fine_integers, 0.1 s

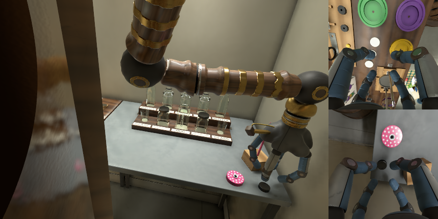R 343 -529 78, 0 1 -100, 74 -67 -1, 52, tips 0 -36 179, 35 0 179, 0 36 179, -35 1 179. L 574 355 167, 0 0 -100, -71 -71 0, 59, tips 0 39 179, 40 0 179, 0 -39 179, -39 0 179. Base. Camera -99 -190 493, 88 3 -47, 7 -99 7
34347,-52935,7762,-28625,-12778,-33,5166,0,-3561,17878,3547,-43,17854,5,3565,17902,-3509,50,17903,57410,35486,16702,29006,-12048,-25,5892,0,3920,17852,3958,-1,17887,-1,-3932,17886,-3933,2,17885,0,0,0

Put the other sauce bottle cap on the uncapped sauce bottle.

33968,-53313,4732,-28615,-12863,-14,5172,0,-3571,17877,3528,-35,17852,5,3553,17906,-3431,50,17870,57417,35483,16700,29009,-12049,-31,5893,0,3942,17861,3994,-1,17899,-1,-3966,17898,-3968,2,17897,5,-3,-1
